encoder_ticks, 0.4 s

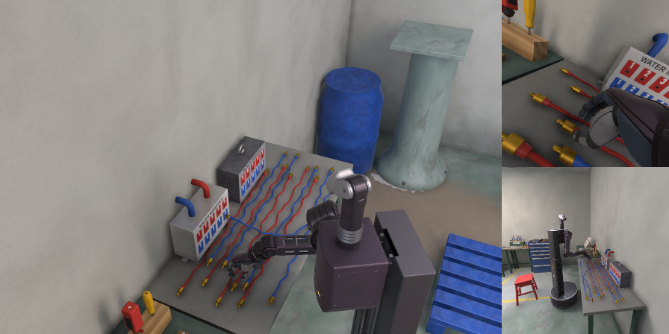R joints -29 24 17 116 20 -49 38, 344 -328 46, 21 22 -95, 84 -53 6, 22, tips 12 22 104, 20 57 105, 5 57 106, -9 34 55, -18 33 50. Torso joints 790. Base. Camera 368 852 1508, -6 -78 -62, -99 10 -3
1719,2322,2236,3371,2276,1494,2477,22,12,22,104,20,57,105,5,57,106,-9,34,55,-18,33,50,790,0,0,2048

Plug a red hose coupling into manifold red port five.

1733,2315,2216,3320,2279,1539,2462,22,12,22,104,20,56,105,5,56,106,-9,34,55,-18,33,50,790,0,0,2048
